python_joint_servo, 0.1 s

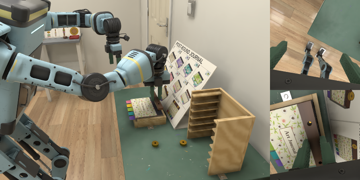R joints 76 -8 -33 54 23 -105 122, 595 -37 84, 0 0 -100, 100 0 0, 21. L joints 102 51 -85 117 84 -90 -99, 434 225 161, 0 0 -100, 27 -96 0, 110. Torso joints 450. Base. Camera 390 -822 543, 12 88 -46, 99 -16 -3
right.servo_j([1.332, -0.141, -0.570, 0.940, 0.398, -1.832, 2.134])
right.gripper.move(0.021)
left.servo_j([1.773, 0.890, -1.484, 2.034, 1.459, -1.579, -1.728])
left.gripper.move(0.110)
torso.move(0.450)
base.move(0.000, 0.000, 0.000)

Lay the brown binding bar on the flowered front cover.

right.servo_j([1.324, -0.143, -0.575, 0.927, 0.388, -1.812, 2.139])
right.gripper.move(0.000)
